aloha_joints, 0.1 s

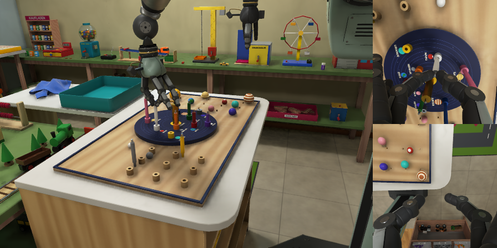R joints 141 67 -134 126 -83 17 -133, 409 -363 251, 0 0 -100, 10 -100 0, 31, tips 0 -25 145, 23 102 129, 0 23 146, -23 102 129. L joints 102 7 -124 67 -68 26 -47, 615 94 126, -7 3 -100, 96 -28 -8, 1, tips 0 10 145, 23 -86 142, 0 -8 146, -23 -78 145. Torso joints 760. Base. Camera 162 891 435, 36 -84 -40, -92 -38 -3
[1.784, 0.125, -2.164, 1.167, -1.188, 0.455, -0.813, 0.01, 0.000, 0.010, 0.145, 0.023, -0.086, 0.142, 0.000, -0.008, 0.146, -0.023, -0.078, 0.145, 2.461, 1.166, -2.336, 2.200, -1.446, 0.296, -2.314, 0.25, 0.000, -0.025, 0.145, 0.023, 0.102, 0.129, 0.000, 0.023, 0.146, -0.023, 0.102, 0.129, 0.760, 0.000, 0.000, 0.000]

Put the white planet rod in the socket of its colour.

[1.774, 0.122, -2.168, 1.159, -1.181, 0.450, -0.815, 0.00, 0.000, 0.004, 0.142, 0.023, -0.086, 0.142, 0.000, 0.001, 0.142, -0.023, -0.078, 0.145, 2.461, 1.166, -2.336, 2.200, -1.445, 0.296, -2.314, 0.24, 0.000, -0.025, 0.144, 0.023, 0.102, 0.129, 0.000, 0.023, 0.146, -0.023, 0.102, 0.129, 0.760, 0.000, 0.000, 0.000]
